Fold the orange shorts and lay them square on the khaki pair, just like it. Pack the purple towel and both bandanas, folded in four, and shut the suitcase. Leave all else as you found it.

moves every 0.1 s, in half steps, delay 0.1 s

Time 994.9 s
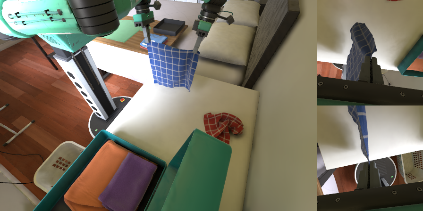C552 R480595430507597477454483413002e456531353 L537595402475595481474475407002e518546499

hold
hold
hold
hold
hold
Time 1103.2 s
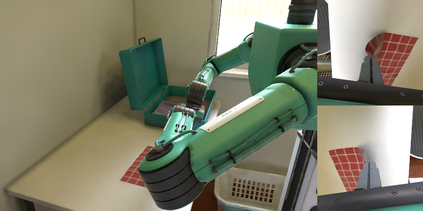C523 R528644499477597496592520466002e575585587 L507644440484597516407480530002e503575341

R471514508495498481500 L469514508493502483500
R472512505495498483500 L471512508493502483500
R472512505493498483500 L472512510495502483500
R472516505493498483500 L470516510493502481500
R469522508493498483500 L468522511493502483500
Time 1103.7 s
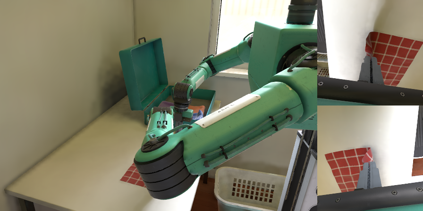C523 R519648501495599491594502467002e570585585 L498648443502599511405498532002e500574346

R467524509495498483500 L464524512493502483500e489504536
R467524507495498483500e469502484 L464524512495502483500e490506540
R467522507495498481500 L464524512493502483500
R467522507493498483500 L468524511493502483500
R471522508494498485500 L468522511494502485500
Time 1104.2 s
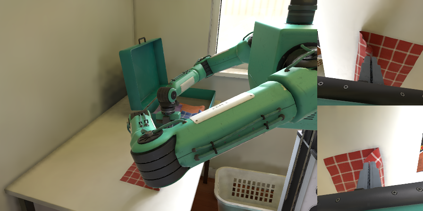C523 R510655504511598486594485469002e564585581 L488654446518598505407516533002e498576356

R473522509496498485500 L468520511496502485500
R473520509496498485500 L470520510496502485500
R471518508494498487500 L472522510494500485500
R471518508494498487500 L470522510494502487500
R472518510496498486500 L472520510494502487500
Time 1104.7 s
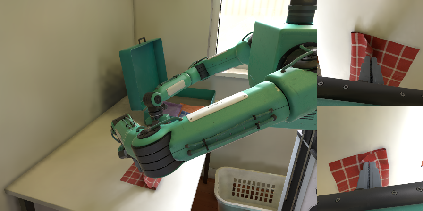C523 R502661506526595481591470472002e557588576 L480660449533594500411531534002e497579368

R475516509497500488500 L473516509495502489500
R479514508497500490500 L477514508497500490500
R481512505497498490500 L479512508498500492500
R481512505498498492500 L481512505496502493500
R481512505498500492500 L479512506496502493500
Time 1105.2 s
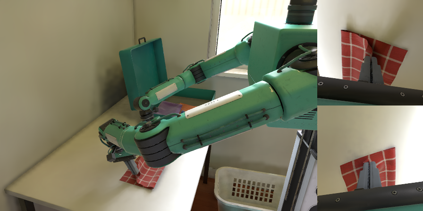C523 R496666509536591478588459474002e551590569 L472665452543590496415541533002e498583381

R483512505498500492500 L481512505498500492500
R490506503 L488506503498500494500
hold
R501498498500500500500
L501498498501500502500
